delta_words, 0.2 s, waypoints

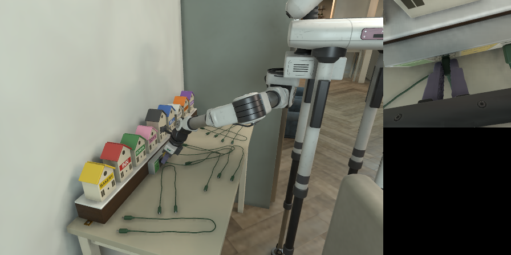R -147 602 1003, -48 86 16, 32 0 95, 12. Base. Camera 642, -1 40 92, 100 3 0

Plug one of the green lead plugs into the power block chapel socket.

R right 1 tipaway 0 open 16 B500500500
